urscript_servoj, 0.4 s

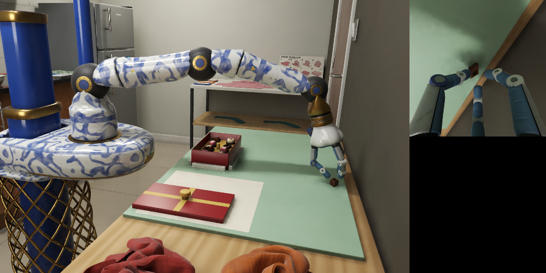R joints -13 73 -9 34 5 53 12, 788 113 52, 34 -2 -94, 94 -4 34, 30, tips 0 -23 147, 20 12 147, -20 12 146. Torso joints 506. Base. Camera 673 -863 424, -27 92 -29, 96 29 2
servoj([-0.2271, 1.2812, -0.1632, 0.5922, 0.0870, 0.9337, 0.2052])
rq_move(201)
set_thumb([0.000, -0.023, 0.147])
set_index([0.020, 0.012, 0.147])
set_middle([-0.020, 0.012, 0.146])
set_torso([0.506])
set_base([0.000, 0.000, 0.0000])

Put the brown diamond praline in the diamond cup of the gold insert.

servoj([-0.2260, 1.2945, -0.1558, 0.6207, 0.0883, 0.8878, 0.1895])
rq_move(200)
set_thumb([0.000, -0.024, 0.147])
